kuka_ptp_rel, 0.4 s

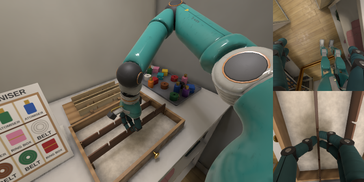R joints 57 109 -65 142 87 -67 110, 254 -368 927, 2 -4 -100, 52 -85 5, 0, tips 0 -9 145, 12 7 146, -12 6 146. L joints 100 64 -78 98 -75 90 -35, 466 201 1055, 0 0 -100, 0 -100 0, 126, tips 0 75 145, 12 -74 147, -12 -74 147. Torso joints 487. Base. Camera 278 -55 1323, -12 -80 -58, -99 17 -2

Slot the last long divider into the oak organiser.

R: PTP_REL {A1 -1.15, A2 -1.07, A3 -0.73, A4 -0.25, A5 -2.07, A6 0.77, A7 0.86}
